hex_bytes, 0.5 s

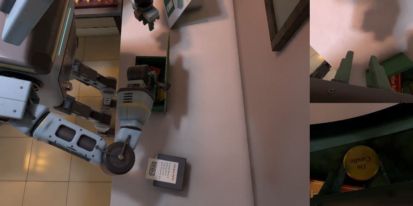R -71 984 353, 26 97 -2, -7 -1 -100, 59. L -104 863 627, 0 100 1, 65 0 -76, 30. Base. Camera 1005, -8 95 30, 100 9 0

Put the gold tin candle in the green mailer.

7FF7FB80E800800800542800800800800800800BAB800800800
